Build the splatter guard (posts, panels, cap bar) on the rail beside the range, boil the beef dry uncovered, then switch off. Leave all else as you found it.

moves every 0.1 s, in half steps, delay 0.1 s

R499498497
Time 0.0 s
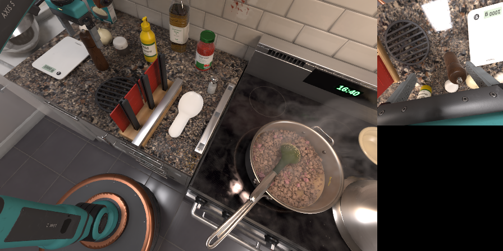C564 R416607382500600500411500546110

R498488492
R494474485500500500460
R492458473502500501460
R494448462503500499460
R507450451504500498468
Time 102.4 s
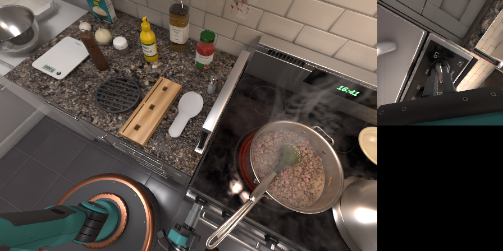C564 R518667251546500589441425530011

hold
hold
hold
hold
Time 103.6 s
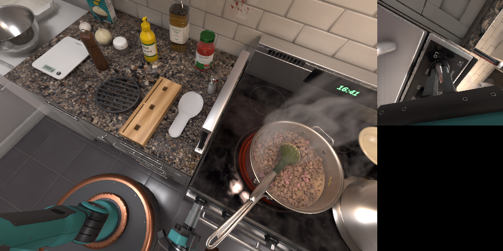C564 R518667251546500589441425530011

hold
hold
hold
hold
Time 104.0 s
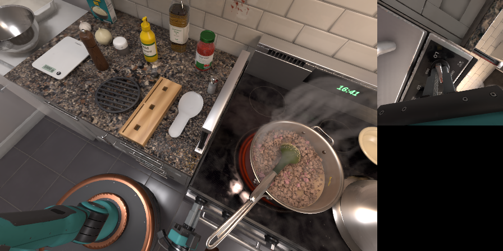C564 R518667251546500589441425530011

hold
hold
hold
hold
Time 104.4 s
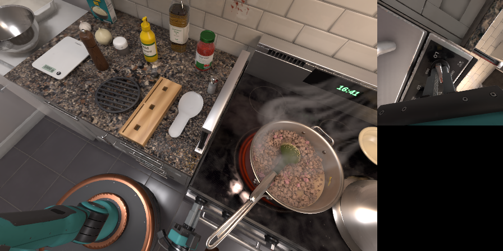C564 R518667251546500589441425530011

hold
hold
hold
hold
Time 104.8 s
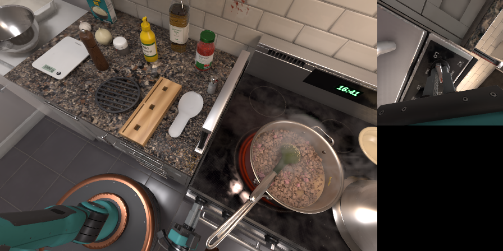C564 R518667251546500589441425530011

hold
hold
hold
hold
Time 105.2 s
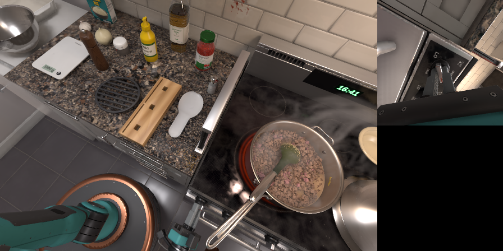C564 R518667251546500589441425530011

hold
hold
hold
hold
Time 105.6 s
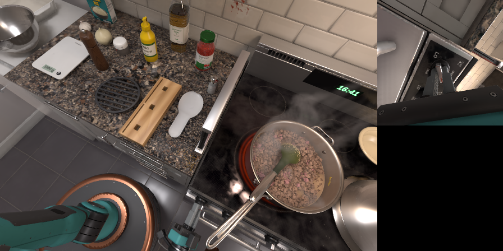C564 R518667251546500589441425530011

hold
hold
hold
hold
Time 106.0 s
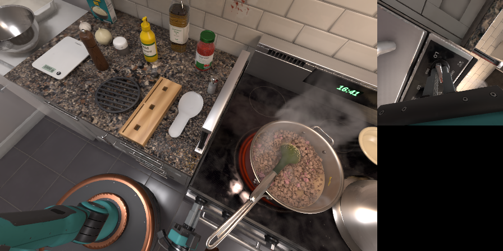C564 R518667251546500589441425530011

hold
hold
hold
hold
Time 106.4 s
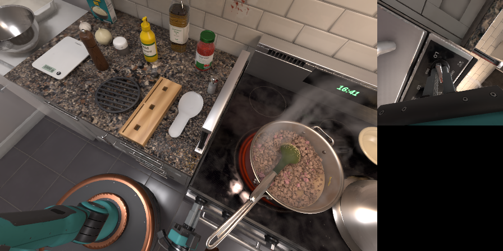C564 R518667251546500589441425530011

hold
hold
hold
hold
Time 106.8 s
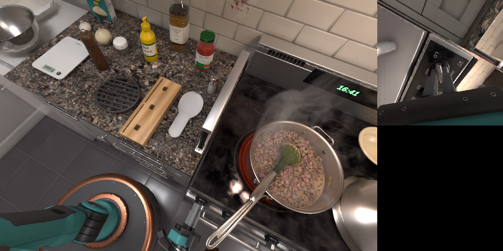C564 R518667251546500589441425530011

hold
hold
hold
hold
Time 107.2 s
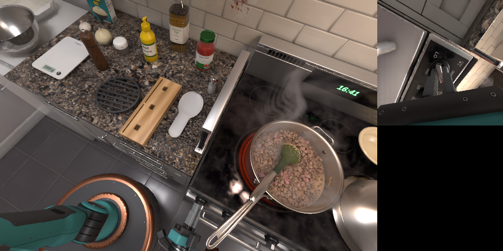C564 R518667251546500589441425530011

hold
hold
hold
hold
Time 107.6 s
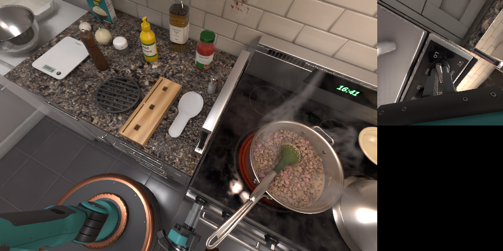C564 R518667251546500589441425530011

hold
hold
hold
hold
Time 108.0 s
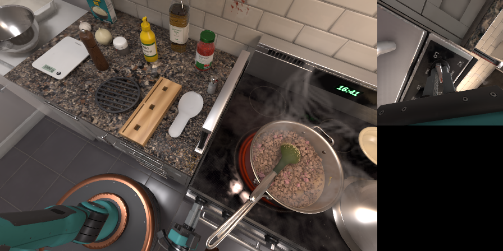C564 R518667251546500589441425530011

hold
hold
hold
hold
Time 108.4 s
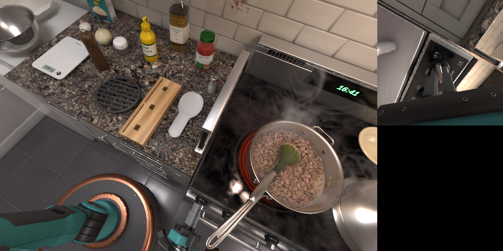C564 R518667251546500589441425530011

hold
hold
hold
hold
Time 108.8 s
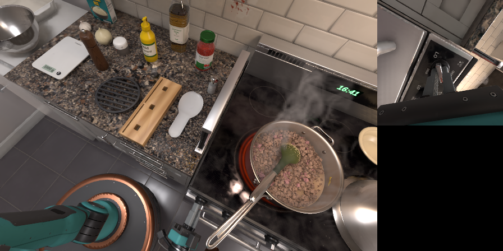C564 R518667251546500589441425530011

hold
hold
hold
hold
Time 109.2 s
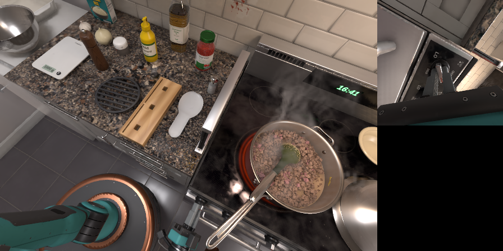C564 R518667251546500589441425530011

hold
hold
hold
hold
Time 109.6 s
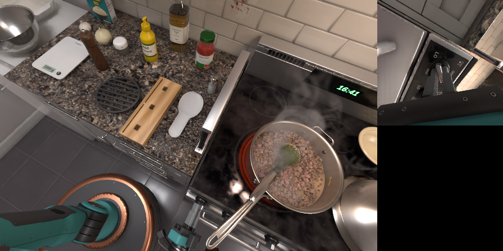C564 R518667251546500589441425530011

hold
hold
hold
hold
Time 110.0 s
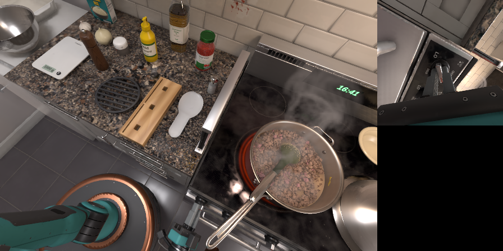C564 R518667251546500589441425530011

hold
hold
hold
hold
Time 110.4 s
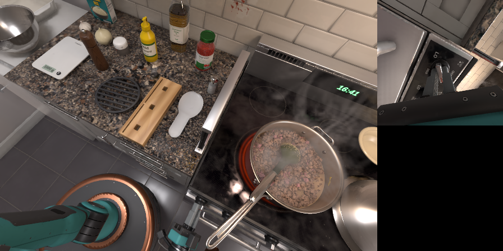C564 R518667251546500589441425530011

hold
hold
hold
hold
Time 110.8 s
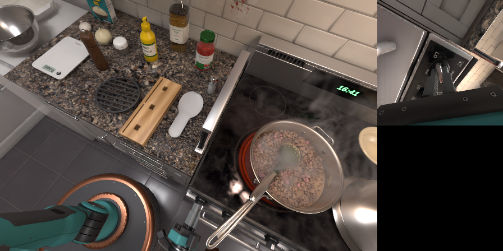C564 R518667251546500589441425530011

hold
hold
hold
hold
